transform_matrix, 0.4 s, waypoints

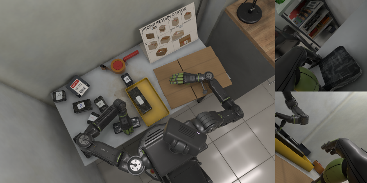R 373 -275 72, 45 70 -55, 13 56 82, 96, tips 15 -13 121, 21 106 124, 4 106 125, -13 107 122, -28 104 102. L 302 180 21, -1 1 -100, 96 -26 -1, 93, tips 16 8 124, 21 -97 127, 4 -102 125, -13 -102 122, -28 -100 105. Base. Camera 52 121 1482, 27 -9 -96, -51 -86 -6
right matrix: -0.884 0.131 0.449 0.373 0.440 0.560 0.702 -0.275 -0.159 0.818 -0.553 0.072; gripper: 0.096; thumb: 0.015 -0.013 0.121; index: 0.021 0.106 0.124; middle: 0.004 0.106 0.125; ring: -0.013 0.107 0.122; little: -0.028 0.104 0.102
left matrix: 0.264 0.964 -0.007 0.302 0.965 -0.264 0.008 0.180 0.005 -0.009 -1.000 0.021; gripper: 0.093; thumb: 0.016 0.008 0.124; index: 0.021 -0.097 0.127; middle: 0.004 -0.102 0.125; ring: -0.013 -0.102 0.122; little: -0.028 -0.100 0.105
base: 0.000 0.000 0.000

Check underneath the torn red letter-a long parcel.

right matrix: -0.884 0.131 0.449 0.372 0.440 0.557 0.704 -0.275 -0.158 0.820 -0.550 0.072; thumb: 0.017 -0.016 0.120
left matrix: 0.264 0.964 -0.006 0.301 0.964 -0.264 0.008 0.179 0.006 -0.008 -1.000 0.011; gripper: 0.091; thumb: 0.015 0.006 0.124; index: 0.021 -0.102 0.125; middle: 0.004 -0.098 0.126; ring: -0.013 -0.100 0.122; little: -0.028 -0.098 0.106
